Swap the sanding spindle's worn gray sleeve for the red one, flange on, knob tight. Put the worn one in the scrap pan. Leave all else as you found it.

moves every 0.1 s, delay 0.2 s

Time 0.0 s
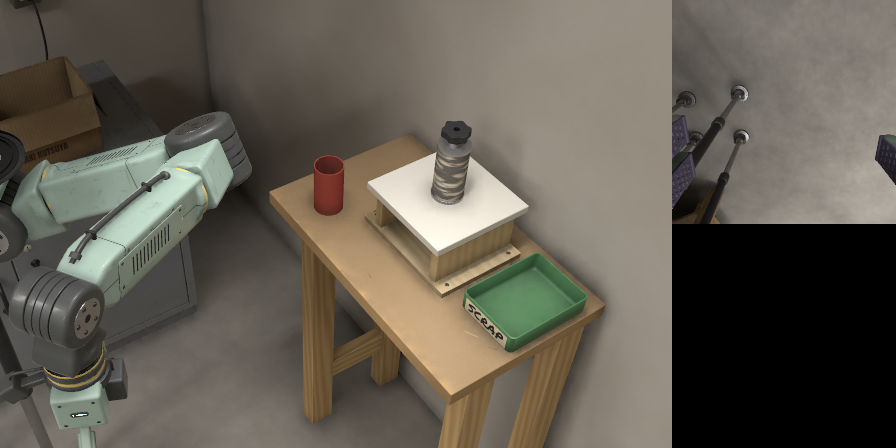C544 R428723390500600500515500401120e455683474

hold
B504499501
B513495504
B526491507
B539487510
B548484513
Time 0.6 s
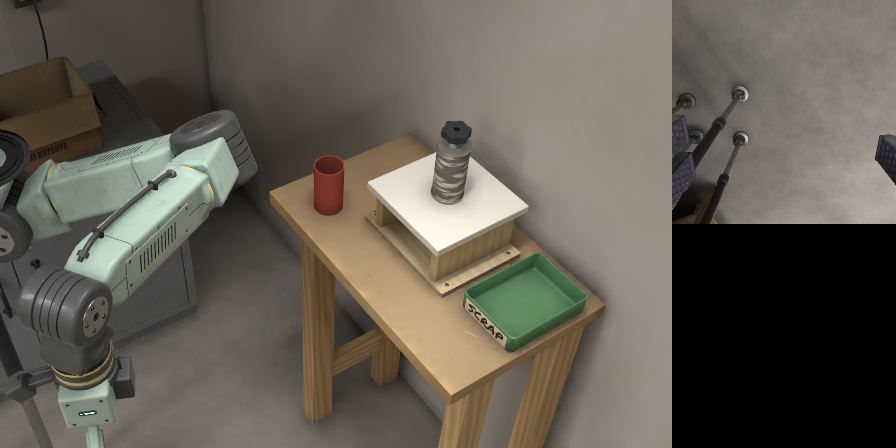C544 R435723390501600500516500401120e461682475

B554482515
B557482516
B556482515
B552483514
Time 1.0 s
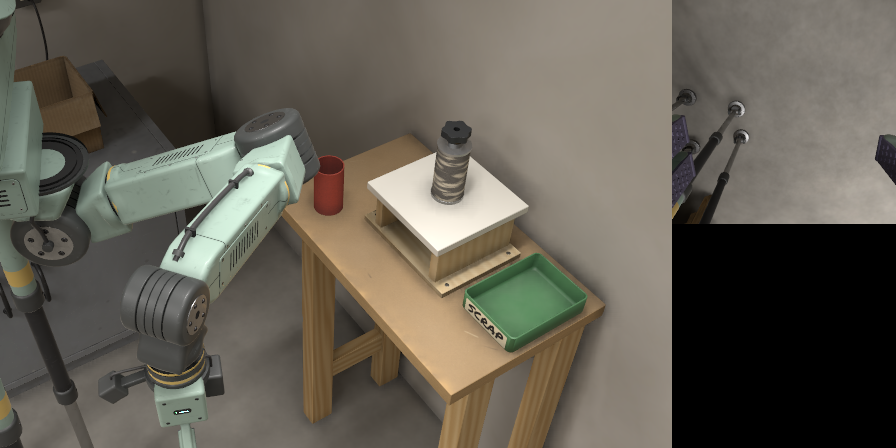C544 R467723392500600500521500402120e485683477

B545485513
B536488510
B525491507
B511496503
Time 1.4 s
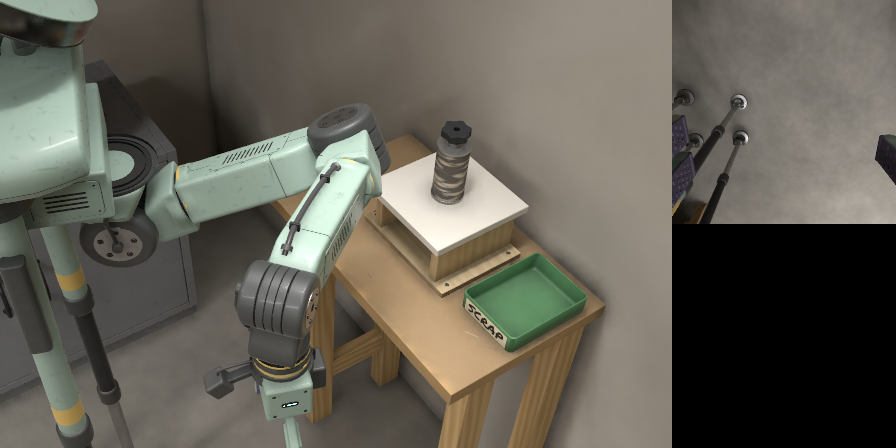C544 R487723395500600500525500403120e506683481

hold
hold
hold
hold
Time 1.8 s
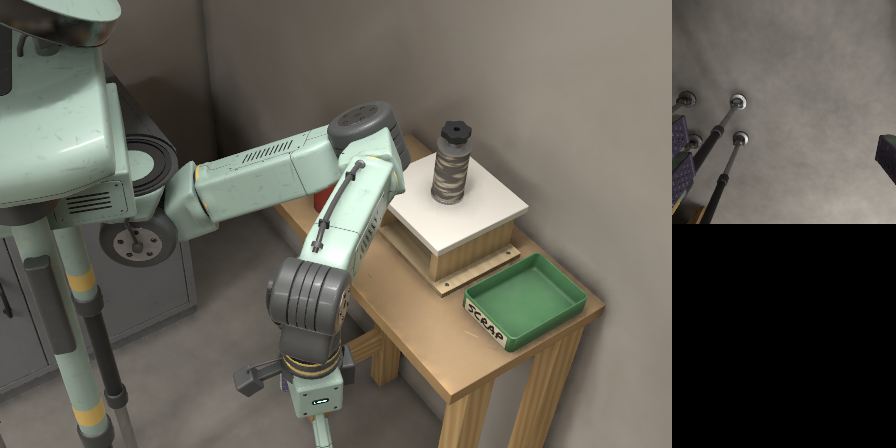C544 R490723395500600500525500403120e509683481

hold
R503498509500506500460
R508496521500514500460
R512493533500522500460
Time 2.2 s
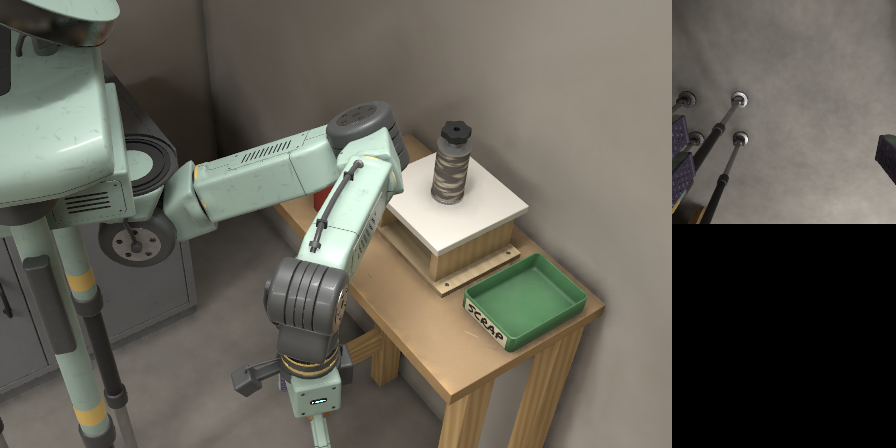C544 R491723396500600500521500402120e509683482

R516491542501529500460e502513537
R519490549501534500463e495505548
R520488555500538500500e487498556
R520488556500538500500e481495557
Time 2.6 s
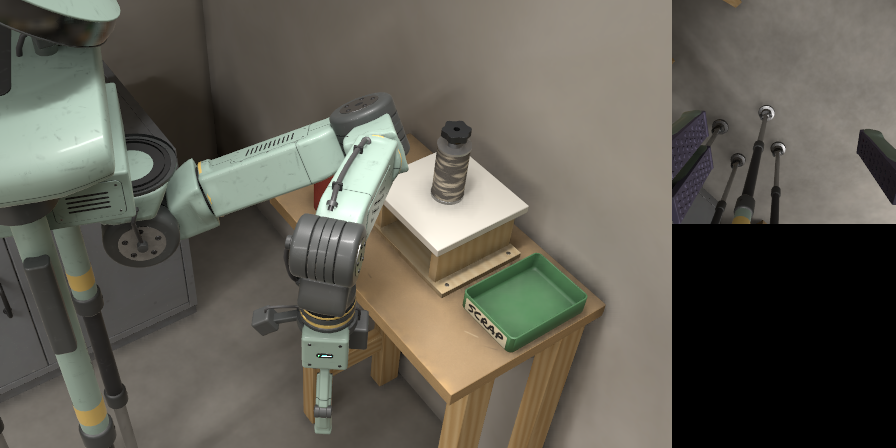C544 R498719414501600500480500402092e509687499

R521488557501539500500e477495555
R520488556501539500500e473494551
R521488556501539500500e470494547
R521488556501539500500e467492543
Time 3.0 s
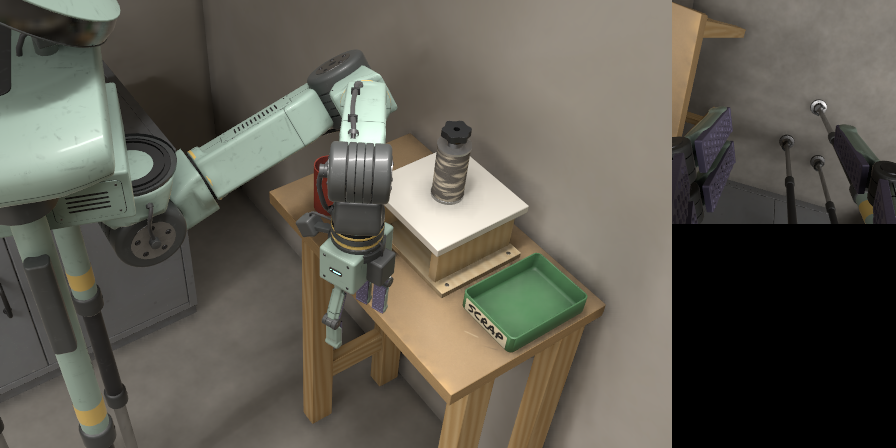C544 R506714439501600499429500430072e499686524

R521488557501539500500e464492540
R520488556501539500500e466494534
R521489556501539500500e465492529
R522488557501540500500e465492526
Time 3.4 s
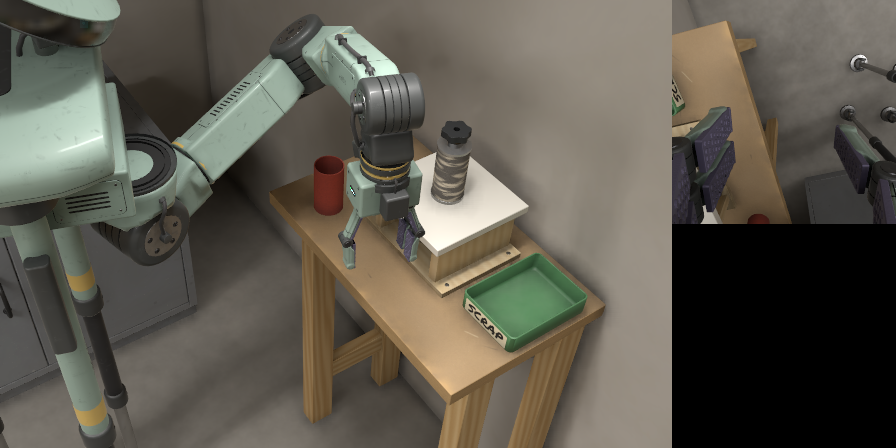C544 R515709464500600499402500481072e484684541

R520488555500539499500e471495520
R521489556500539499500e474496516
R521490557501540499500e477496513
R521490557501540499500e483499510
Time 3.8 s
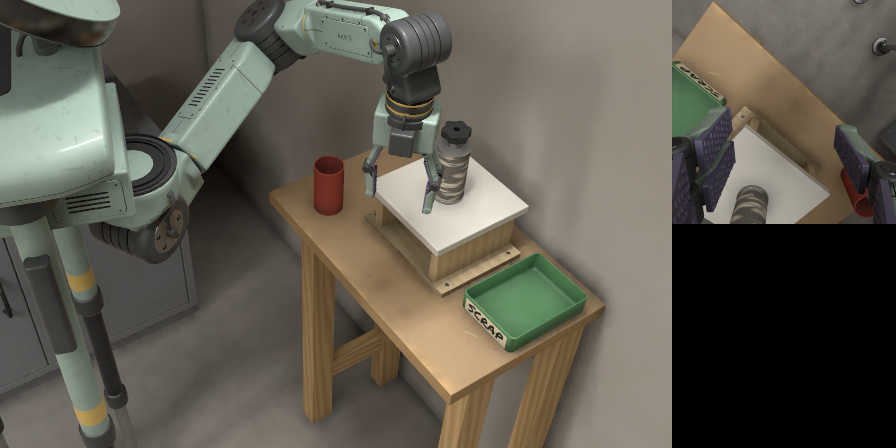C544 R525703492500600499411500546072e470682551

R521492556501539500500e487499507
R522495556501539500500e488497504
R521497555501539499500e490495503
R520498551501536499500e493495501
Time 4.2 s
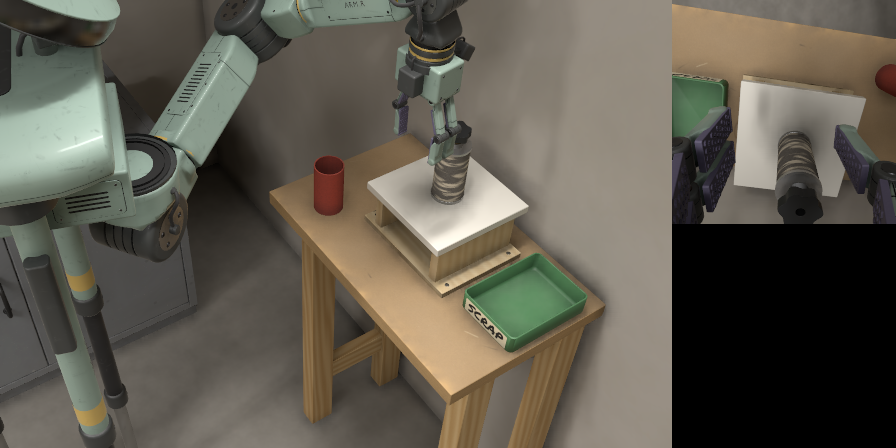C544 R533700514499600499445500584072e464681554

R517499543501530499500e497496499
R513500531501523499500e500497498
R509500521501516499500e501498499
R505499510501508499500e501498499
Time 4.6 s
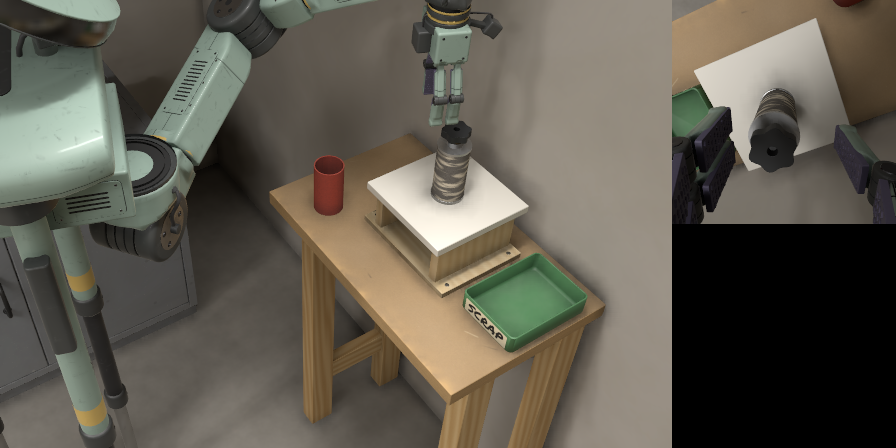C544 R540699534500600499491500600072e462680554

R502500502
R501500499500500500500
R500500499500500500500
hold
